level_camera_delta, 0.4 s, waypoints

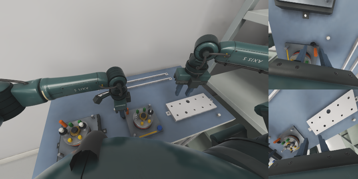R 215 360 305, 0 100 0, 100 0 -4, 35. L -60 449 270, 0 100 0, -19 0 98, 41. Base. Camera 530, 0 74 67, 100 0 0

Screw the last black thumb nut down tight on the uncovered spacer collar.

R500500500 L496562501500493500500 B500500500
